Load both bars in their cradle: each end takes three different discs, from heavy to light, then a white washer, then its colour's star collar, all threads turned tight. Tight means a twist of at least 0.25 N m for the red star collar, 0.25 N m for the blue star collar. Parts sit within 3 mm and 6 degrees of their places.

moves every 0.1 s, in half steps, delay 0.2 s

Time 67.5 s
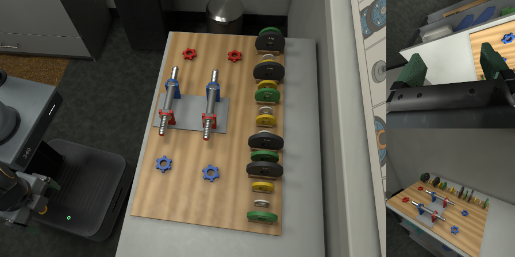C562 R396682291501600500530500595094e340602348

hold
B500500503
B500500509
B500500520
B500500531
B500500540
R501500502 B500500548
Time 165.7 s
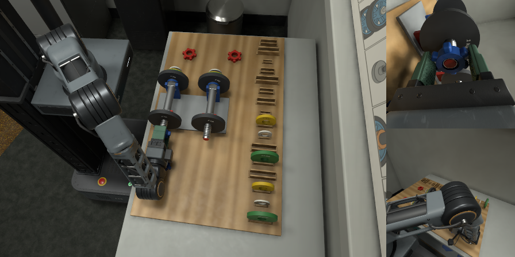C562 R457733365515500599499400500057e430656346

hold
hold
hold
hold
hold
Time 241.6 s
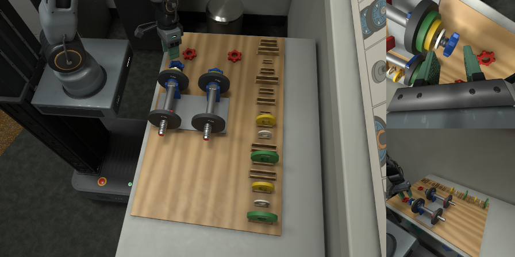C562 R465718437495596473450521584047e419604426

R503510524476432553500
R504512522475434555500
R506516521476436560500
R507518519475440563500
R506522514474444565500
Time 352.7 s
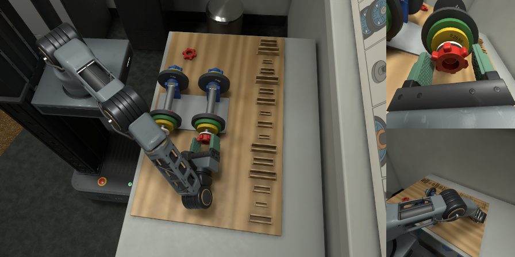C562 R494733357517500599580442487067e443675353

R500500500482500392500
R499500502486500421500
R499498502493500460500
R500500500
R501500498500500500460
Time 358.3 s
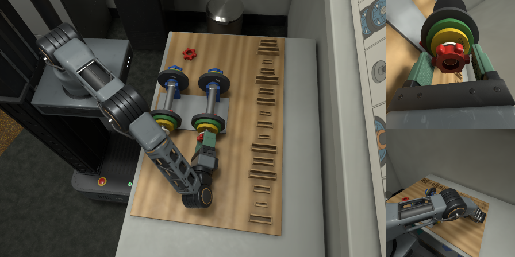C562 R494733358517500599534406494067e443674353

hold
R500500500500500500460
R500500500500500500460
R500500500500500500460
hold
R500500500500500500460
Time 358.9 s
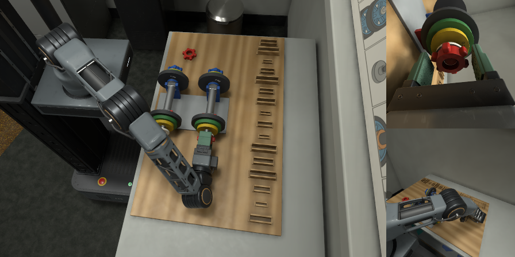C562 R494733358517500599499400500067e443674353

R500500500500500500460
R500500500501500511490
R499500502506500548490
R499500502514500586490
R499500502517500603500
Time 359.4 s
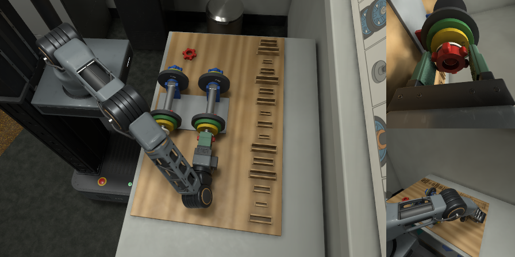C562 R494733358517500599506400499058e443674353

R499500502518500608500
R499500502518500606500
R499500502518500606500
R499500502518500608500
R501500502517500610500
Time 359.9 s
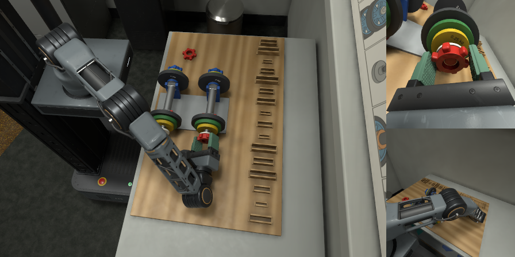C562 R494733358516500599577438487058e443674353

R501500502518500608500
R501500502518502608500
R499500502518500608500
R499500502516500607500
R499500502518500608500
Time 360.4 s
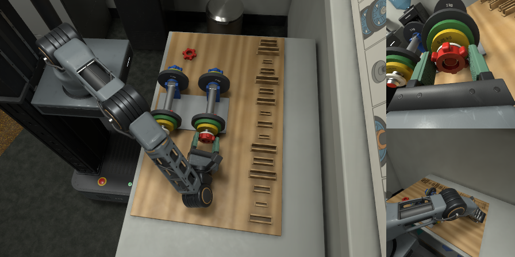C562 R494733358516500599590540485058e443674353

R499500502518500608500
R499500502518500608500
R499500502516500599510
R500500500511500560500
hold
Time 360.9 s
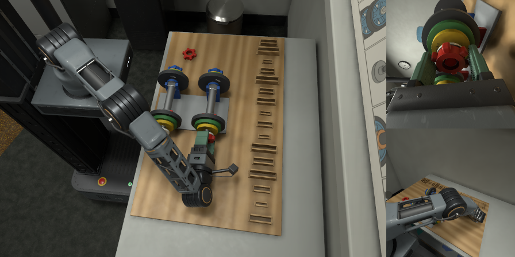C562 R494733359517501599518598496058e443673353

hold
R500498500499500489500
R500498500494500452500
R500500500486500414500
R500500500483500397500
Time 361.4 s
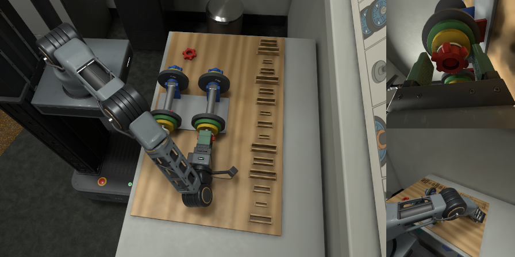C562 R494732359517500599507600499068e443674353

R500500500484500395500
R500500500482500392500
R500500500482500392500
R500500500482500392500
R500500500482500392500
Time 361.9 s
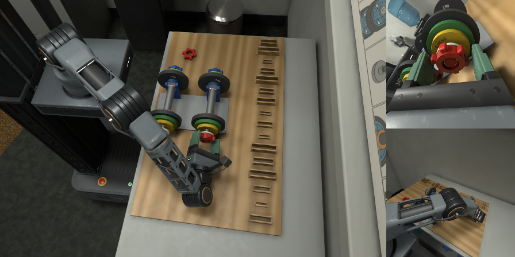C562 R494733359517500599583553486068e443674353

R500500500484500393500
R500500500484500393500
R499500502482500392500
R500500500482500392500
R500500500482500392500
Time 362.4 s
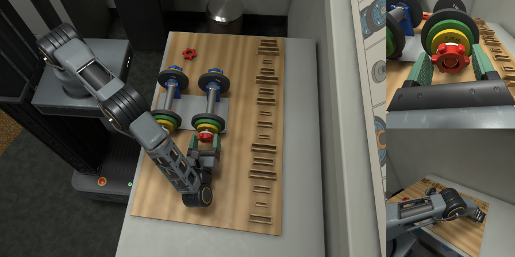C562 R494733359517500599590459485068e443674353

R500500500482500392500
R500498500482500392500
R500500500484500401500
R500500500491500441500
hold
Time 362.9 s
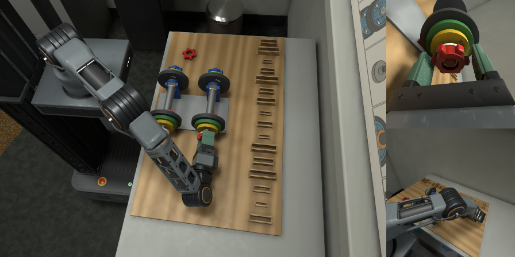C562 R494732359517500599525403496068e443673353

hold
R500500500500500500460
R500500500500500500460
R500500500500500500460
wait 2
R500500500500500500460
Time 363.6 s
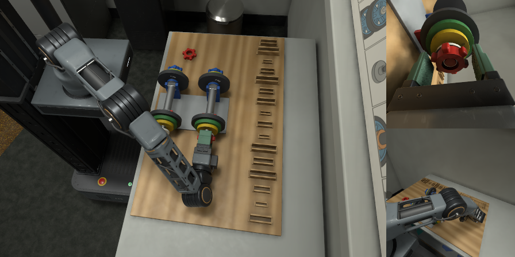C562 R494732359517500599499400500065e443673353

R500500500500500500490
R500500500500500500490
R500500500501500511490
R500500500508500548500
R502500501514500586500
R501500502517500603500
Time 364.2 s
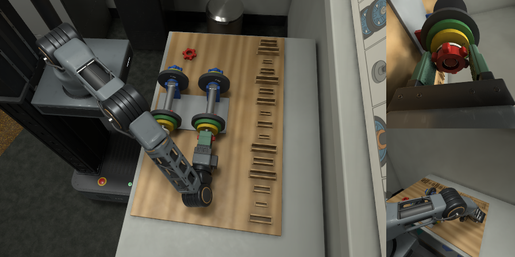C562 R494733359517500599502400500058e443674353

R501500502518500606500
R502500501518500608500
R500500500518500608500
R500500500518502608500
R500500500518502608500
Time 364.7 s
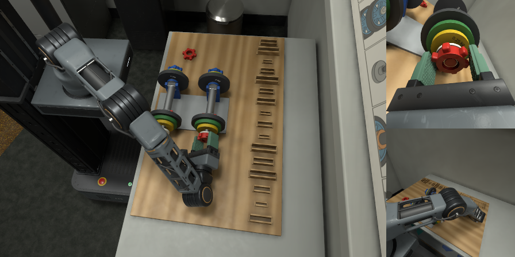C562 R494733359516500599577438488058e443674354

R501500502518502608500
R501500502518502608500
R499500502516500607500
R499500502516500605500
R500500500516500607500
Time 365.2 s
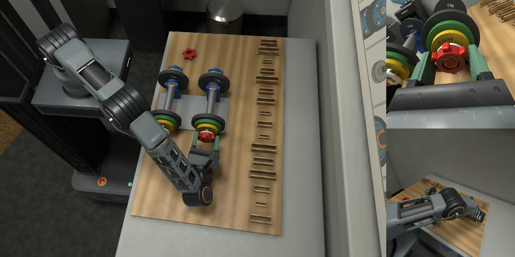C562 R494733359516500599596522484058e443674354

R499500502518500608500
R499500502518500608500
R499500502517500597500
R500500500511500560500
R500500500506500523500
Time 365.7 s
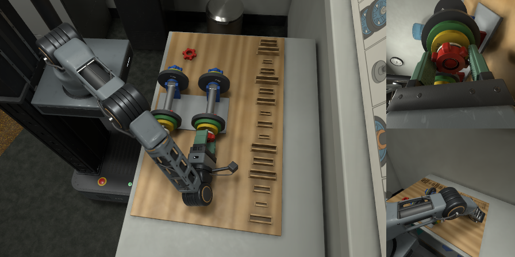C562 R494733359517500599536593494058e443673354

hold
hold
R500500500502500501510
hold
hold
hold
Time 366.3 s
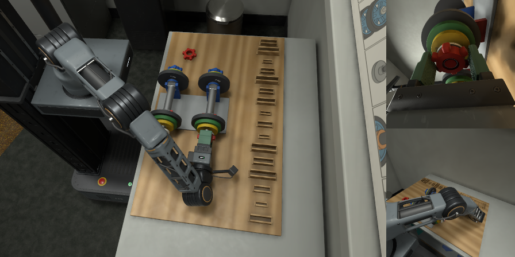C562 R494733359516500599500600499058e444673354

R500498500499500489500
R500498500492500452500
R500500500486500414500
R500500500483500397500
R500500500484500393500
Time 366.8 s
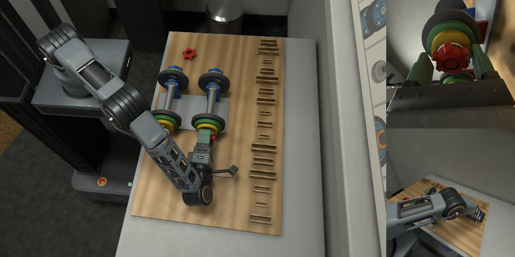C562 R494732359516500599514599498068e444673354

R500500500484500393500
R500500500482500392500
R500500500482500392500
R500500500482500392500
R500500500484500393500
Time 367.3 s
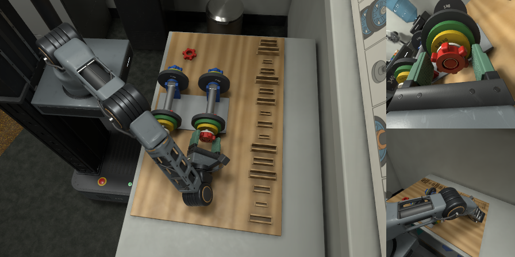C562 R494733359516500599588545485068e444673354

R500500500484500393500
R500500500482500392500
R500500500482500392500
R500500500482500392500
R500500500484500393500
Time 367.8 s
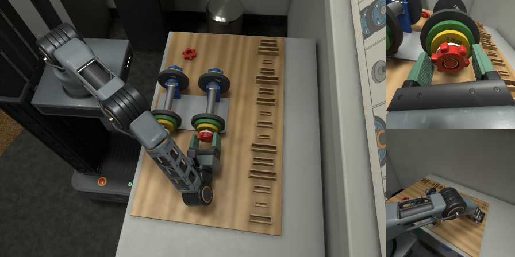C562 R494733359516500599590459485068e443673354

R500500500482500392500
R500500500483500403500
R500500500489500438500
hold
hold
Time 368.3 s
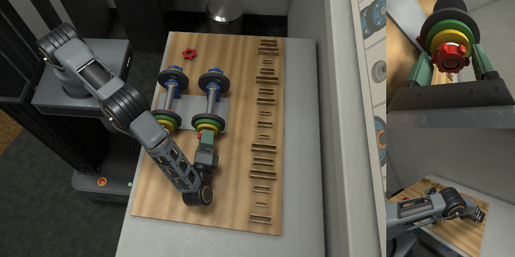C562 R494733359517500599517401497068e443673354

R500498500500500500460
R500500500500500500460
R500500500500500500460
hold
R500500500500500500460
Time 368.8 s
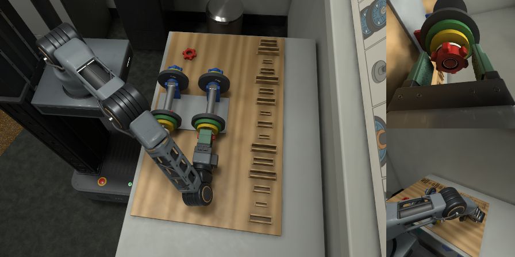C562 R494732359517500599499400500068e443673354

R500500500500500500460
R500500500503500511490
R499500502508500548490
R499500502514500586490
R499500502517500603500
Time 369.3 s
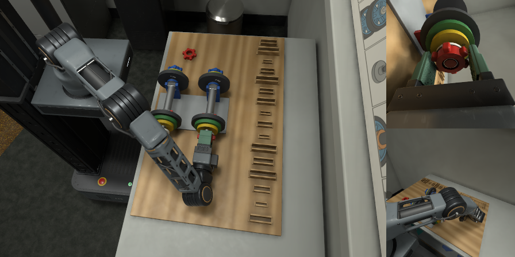C562 R494733359517500599502400500057e443673354

R499500502518500606500
R499500502518500606500
R499498502518500608500
R499498502518502608500
R499498502518502608500
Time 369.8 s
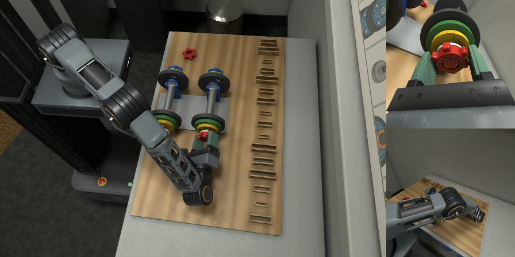C562 R494733359516500599571430489057e444673354

R499498502518502608500
R501500502518500608500
R501500502516500607500
R501500502516500607500
R501500502518500606500
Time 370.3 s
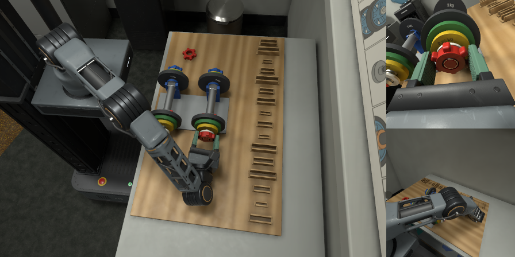C562 R494733360516500599596522484057e444673354

R501500502518500608500
R500500500518500608500
R500500500516500599510
R500500500509500559500
R500500500504500522500
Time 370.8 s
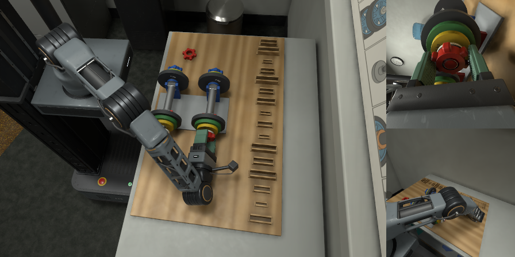C562 R494733360516500599527596495057e444673354

hold
hold
hold
R500500500499500489500
R500500500494500452500
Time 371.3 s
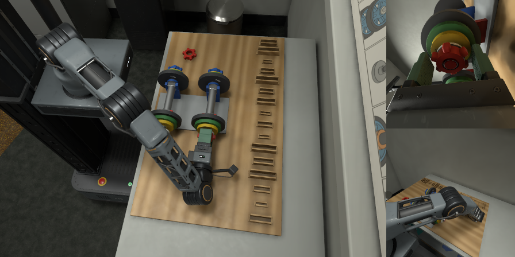C562 R494733360516500599500600500067e444673354

R500500500486500414500
R500500500483500397500
R500498500484500395500
R500500500484500393500
R500500500483500390500
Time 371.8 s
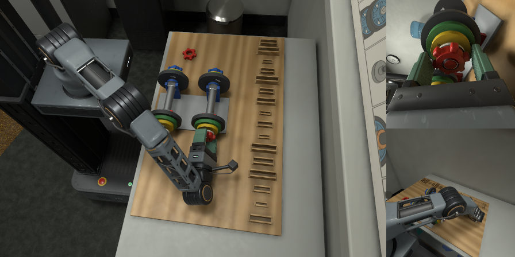C562 R494733360516500599549587492067e444673354

R500500500482500392500
R500498500484500393500
R500500500484500393500
R500500500482500392500
R500500500482500392500
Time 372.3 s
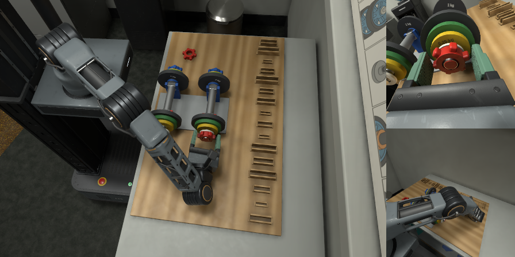C562 R494732360516500599598507484067e444673354

R500500500482500392500
R500500500484500393500
R500500500484500393500
R499500502482500392500
R500500500483500403500
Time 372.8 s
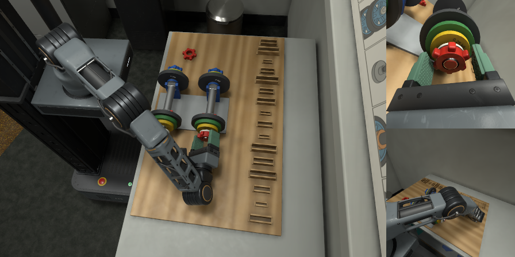C562 R494733360517500599568427489067e444673354

R500500500489500438500
R500500500
hold
R500500500500500500460
R500500500500500500460
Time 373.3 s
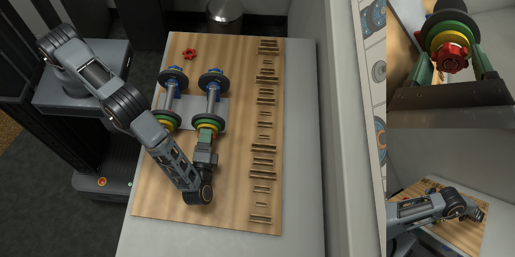C562 R494733360517500599499400500067e444673354

R500500500500500500460
hold
R500500500500500500460
R500500500500500500460
R500500500503500511490
R500500500508500548490
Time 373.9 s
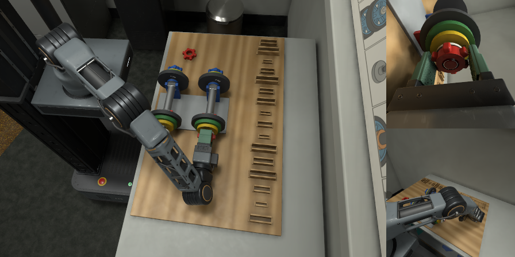C562 R494733360517500599499400500057e444673354

R500500500514500586490
R499500502517500603500
R499500502518500606500
R499500502520500608500
R499500502518500606500
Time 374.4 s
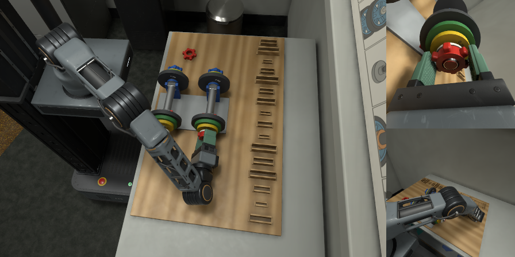C562 R494733360516501599548412493057e444673354

R500500500518502608500
R500500500518502608500
R500500500518502608500
R502500501518502608500
R502500501518502608500
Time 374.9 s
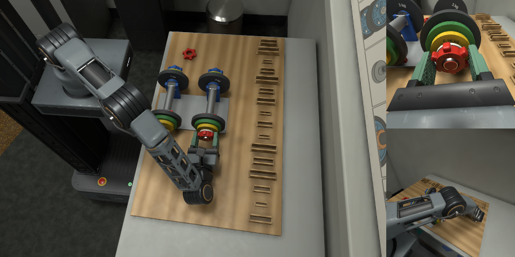C562 R494733360516501599597482485057e444673354

R502500501518502608500
R502500501518502608500
R502500501518502608500
R502500501518502608500
R502500501516502599500
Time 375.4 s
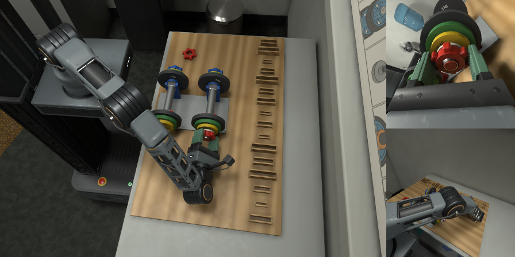C562 R494733361516500599561578490057e444673354

R500500500511502562500
hold
hold
R500500500500500500510
hold
